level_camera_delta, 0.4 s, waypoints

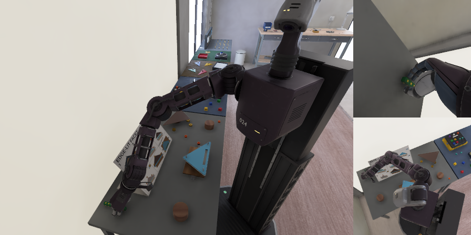R -254 740 379, -28 93 25, -45 11 -89, 22, tips 12 22 104, 20 56 105, 5 56 105, -8 34 55, -18 33 50. Base. Camera 1501, -2 59 81, 100 3 0

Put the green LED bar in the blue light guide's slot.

R500500500500500500488t500505500i500495500m500492499r500500500l500500500
